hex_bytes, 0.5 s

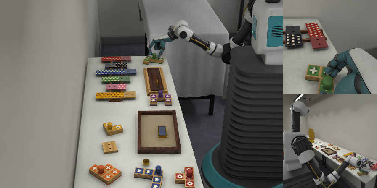R 72 985 2080, -32 88 -35, -83 -8 55, 36, tips 15 21 125, 23 72 125, 6 72 125, -10 40 66, -21 39 59. Base. Camera 1034, 0 52 86, 100 1 0

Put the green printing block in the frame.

7FF800804800800800C0E7FF8688058007B48028007B3800800800800800800800800800800
